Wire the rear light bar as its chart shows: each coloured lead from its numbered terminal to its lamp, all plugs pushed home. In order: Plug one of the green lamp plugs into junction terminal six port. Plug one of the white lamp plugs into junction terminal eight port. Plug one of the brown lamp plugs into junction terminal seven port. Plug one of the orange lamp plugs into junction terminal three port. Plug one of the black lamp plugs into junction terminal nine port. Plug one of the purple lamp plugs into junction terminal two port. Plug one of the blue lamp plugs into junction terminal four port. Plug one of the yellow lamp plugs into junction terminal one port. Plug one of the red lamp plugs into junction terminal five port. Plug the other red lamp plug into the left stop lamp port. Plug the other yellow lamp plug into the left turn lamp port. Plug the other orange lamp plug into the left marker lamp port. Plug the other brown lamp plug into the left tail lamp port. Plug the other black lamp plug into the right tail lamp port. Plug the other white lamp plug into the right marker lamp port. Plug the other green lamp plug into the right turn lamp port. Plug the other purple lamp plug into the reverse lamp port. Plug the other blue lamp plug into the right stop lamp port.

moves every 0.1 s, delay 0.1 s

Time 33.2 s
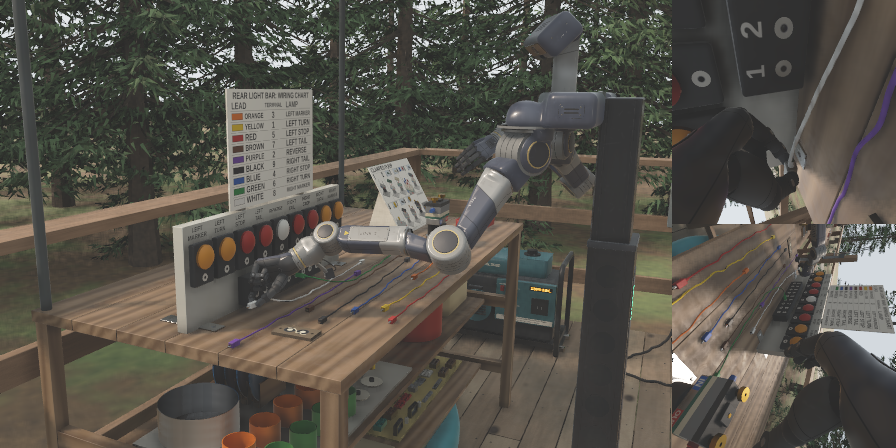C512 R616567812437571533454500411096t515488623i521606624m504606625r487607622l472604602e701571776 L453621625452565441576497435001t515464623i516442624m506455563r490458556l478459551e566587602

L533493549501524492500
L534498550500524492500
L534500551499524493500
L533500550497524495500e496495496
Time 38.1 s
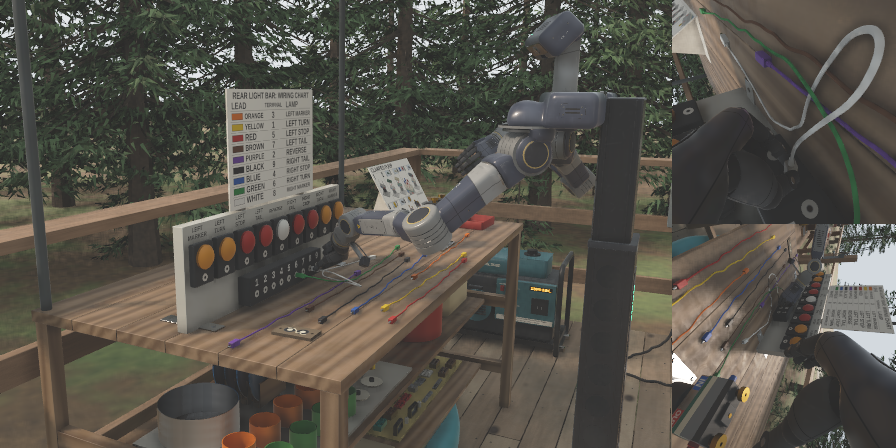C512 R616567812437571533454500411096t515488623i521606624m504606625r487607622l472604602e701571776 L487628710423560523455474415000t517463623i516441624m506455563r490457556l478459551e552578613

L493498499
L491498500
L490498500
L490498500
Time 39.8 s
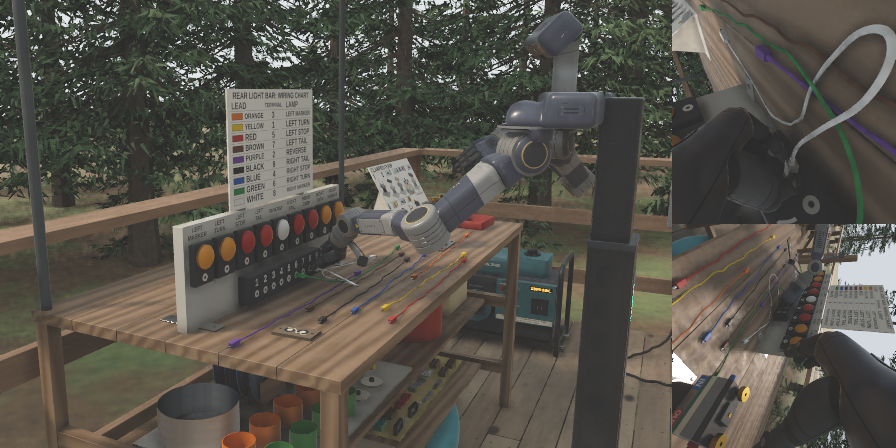C512 R616567812437571533454500411096t515488623i521606624m504606625r487607622l472604602e701571776 L485627711423559522455474415007t517468624i515436625m506455563r490457556l478459551e552578614

L502500498t499503500m500501507r500502506l501502505
L504499497t498503500i500499500m500501505r500501505l500501504
L507496496500499499500m500501507r500500503l500501503e500498495
L510491494t499502501m500500505r500500502l500500502e501497491
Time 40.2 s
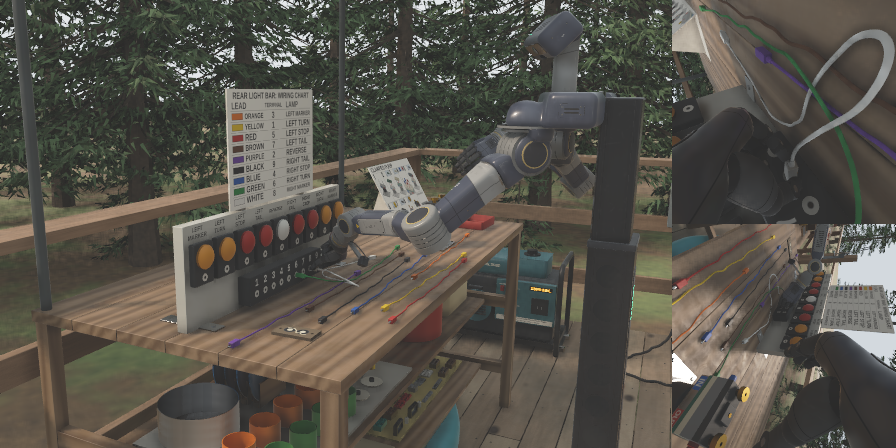C512 R616567812437571533454500411096t515488623i521606624m504606625r487607622l472604602e701571776 L487627710423559522455474414011t516471624i515434625m506456568r490459561l478460555e552578612

L514486492501499500500m500500505r500500502e504499487
L518483490504495498500m500500502r500500502l501500502
L519481487508490494500m500500502r500500502
L514483476510485493500r500500502l500500502
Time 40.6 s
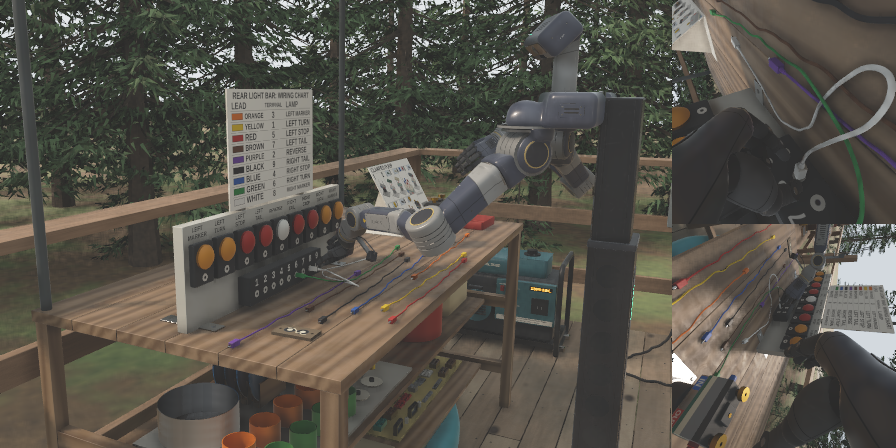C512 R616567812437571533454500411096t515488623i521606624m504606625r487607622l472604602e701571776 L494620706424562520461481410013t515473625i515434625m506457573r490459563l479461558e557580605

L507488465512482493500r500500502l500500502
L500493460512481494500r500500502
L494498459510480495500
L492501461509479495500
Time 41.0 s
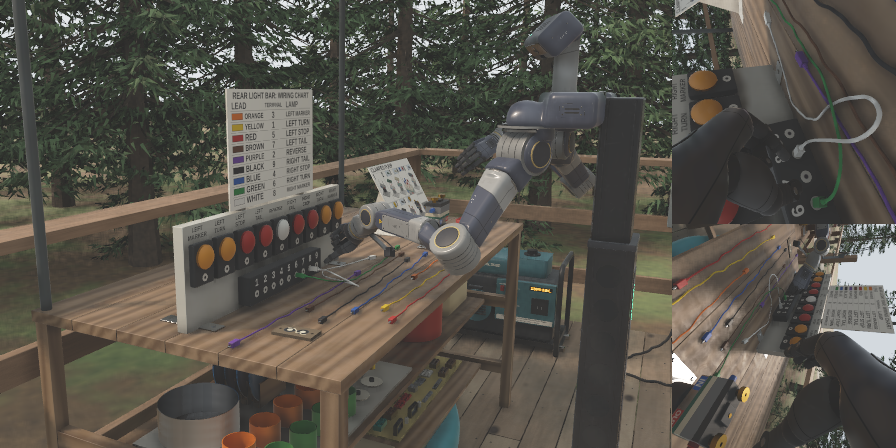C512 R616567812437571533454500411096t515488623i521606624m504606625r487607622l472604602e701571776 L495617689426566509488500401013t515473625i515434625m506456574r490459566l478461560e573590597

L491502463507478496500
L491502465505477496500
L492501467504477496500
L492501469503477496500
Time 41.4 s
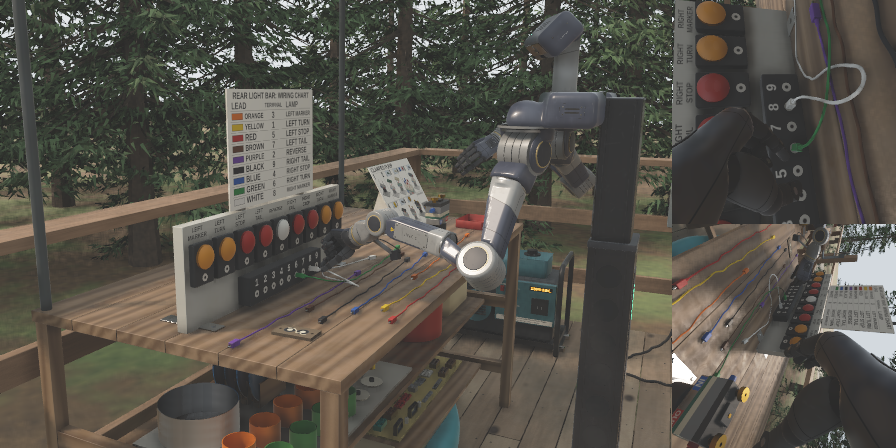C512 R616567812437571533454500411096t515488623i521606624m504606625r487607622l472604602e701571776 L491618673430571491522509403013t515473625i515434625m506456574r490459566l478461560e585599601

L492501470501477496500
L492501471500477495500
L492501472500477495500
L492501472500477494500
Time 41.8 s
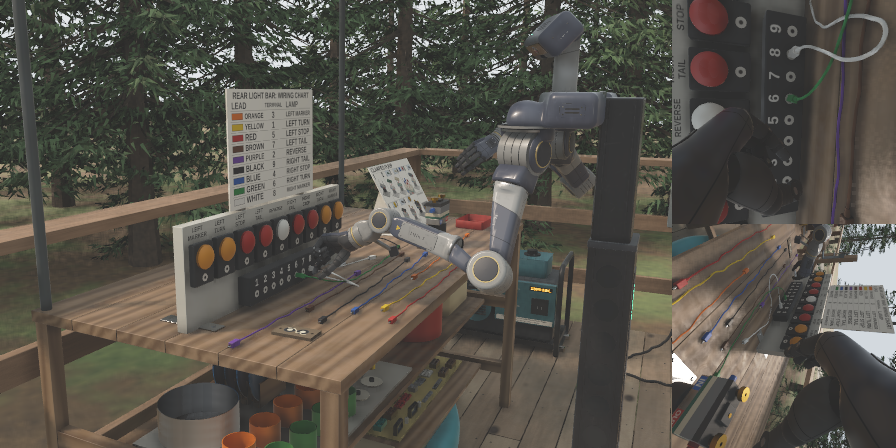C512 R616567812437571533454500411096t515488623i521606624m504606625r487607622l472604602e701571776 L487619660443576469555507416013t515473625i515434625m506456574r490459566l478461560e588603608

L492501473500478493500
L492500475500480494500
L493500479500482495500
L496500487500489497500
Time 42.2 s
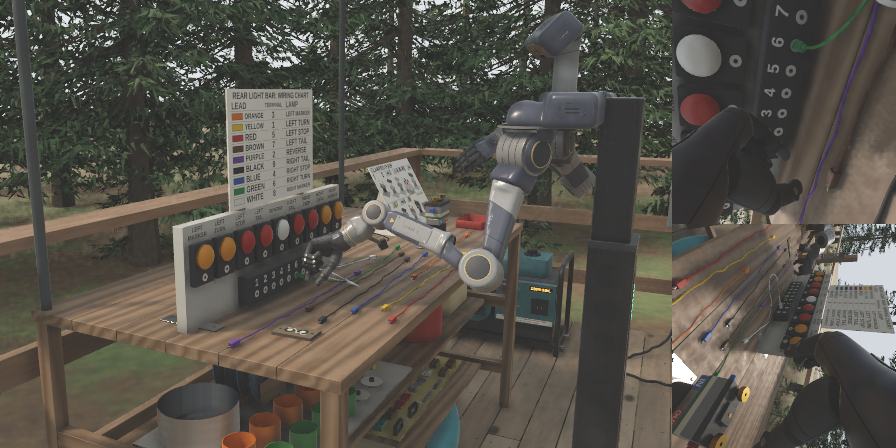C512 R616567812437571533454500411096t515488623i521606624m504606625r487607622l472604602e701571776 L485620649462581455578501437013t515473625i515434625m506456574r490459566l478461560e582601610

Le493496497
hold
hold
hold
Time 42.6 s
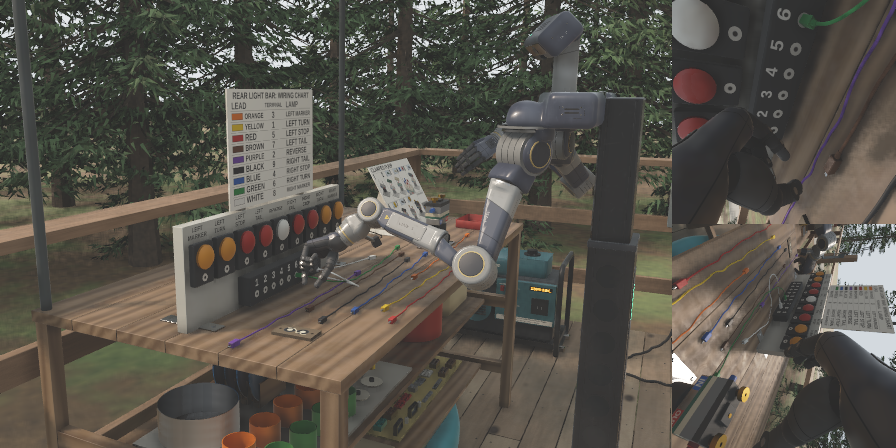C512 R616567812437571533454500411096t515488623i521606624m504606625r487607622l472604602e701571776 L484620648464581454580500440013t515473625i515434625m506456574r490459566l478461560e581600609

hold
L501509501494497503500
L501518502489493506500
L502522502487492508500
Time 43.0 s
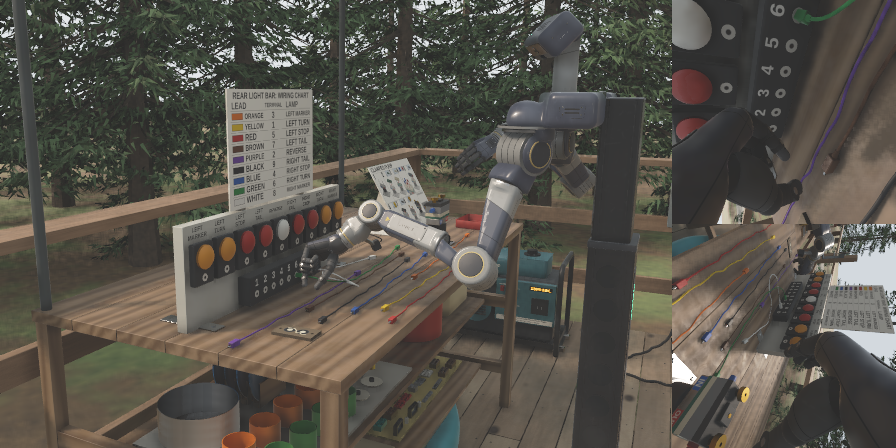C512 R616567812437571533454500411096t515488623i521606624m504606625r487607622l472604602e701571776 L484624648463574443584499445013t515473625i515434625m506456574r490459566l478461560e581601612

L502521502487493509500
L502522502490495507500
L501521501493496504500t500496500i500503501
L501519500t500495499i500502500
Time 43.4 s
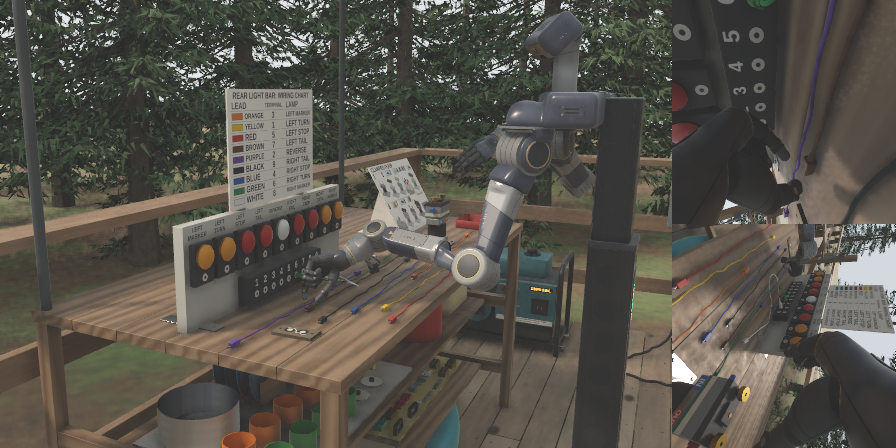C512 R616567812437571533454500411096t515488623i521606624m504606625r487607622l472604602e701571776 L485633648462562431588499452011t515472625i515435626m506456574r490459566l478461560e582603616

L501515499t501491498i501507498m500500498r500500498l501500498
L501508498t500498499i500503499m500500501r500501500l501500500
Lt500495499i500506499m500500499r500500499l500500499
L500500499t500492498i501509498m500500497r500500497l500500498
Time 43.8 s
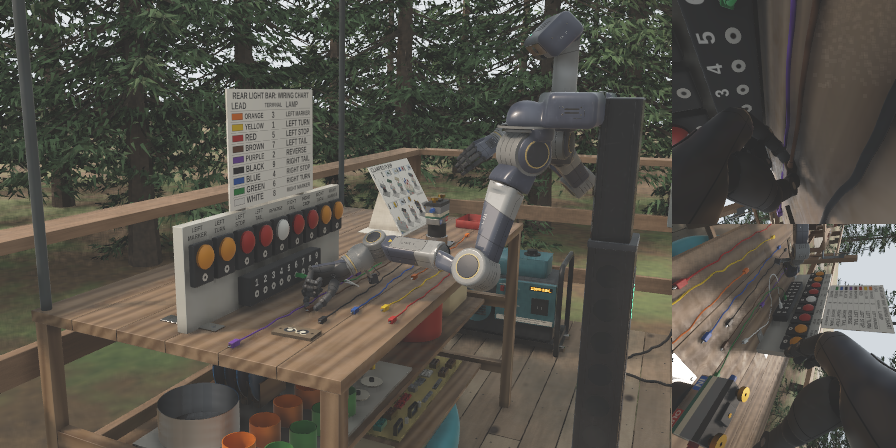C512 R616567812437571533454500411096t515488623i521606624m504606625r487607622l472604602e701571776 L485636648462562431588499452004t515467623i516439624m506457574r490460565l479461559e583603617

Lt500496499i501505499l501500497
Lm500500497
Lm500500497r500500497l501499498
Lm500500497l500500498
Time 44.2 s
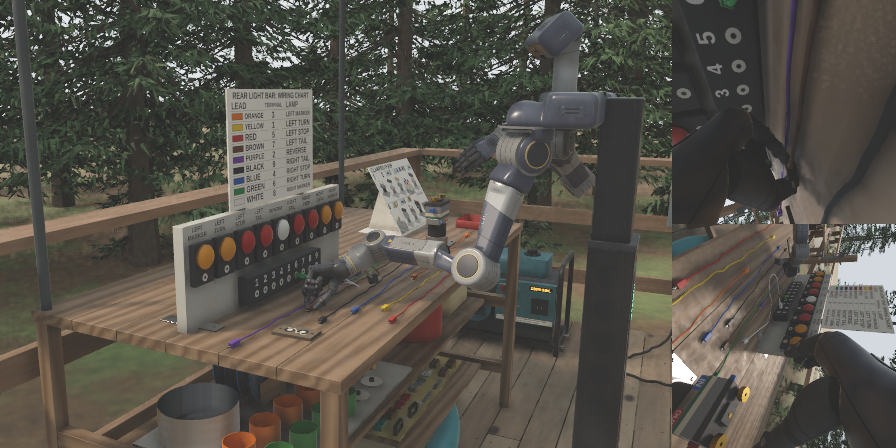C512 R616567812437571533454500411096t515488623i521606624m504606625r487607622l472604602e701571776 L484636648462562431588499452002t515466623i516441624m507456568r490460561l479460555e583603617

Lt501496499m500500497r500500497l500500498
Lm500500497r500499498l500499498
Li500504499r500499498
L501498499t500495499m500499498l500499499
L501489499m500499498r500499498l500499498
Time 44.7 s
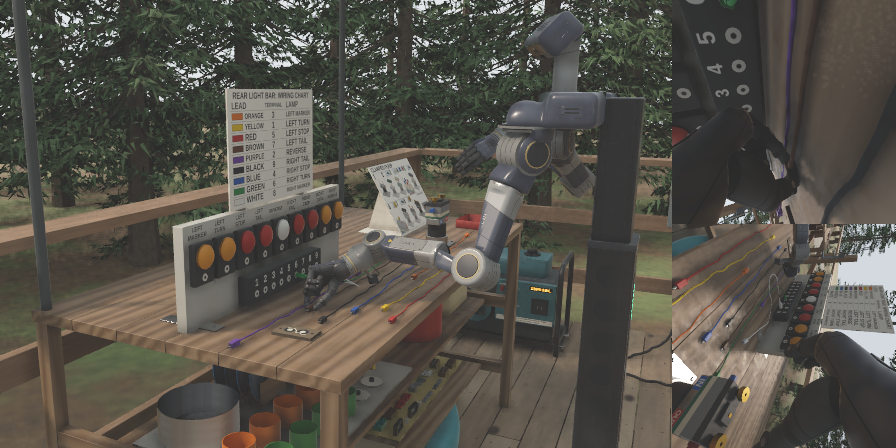C512 R616567812437571533454500411096t515488623i521606624m504606625r487607622l472604602e701571776 L485636648462562431588499452002t515466623i516441624m507456566r490459559l479460553e583603617

L500479499499501500500t500496499i500503499
L500475498497509497500l500499499
L502476498494517493500i501504499r500499500e501496486
L503479501492522491500t501496499i501505499m500500501l500500501e498494483
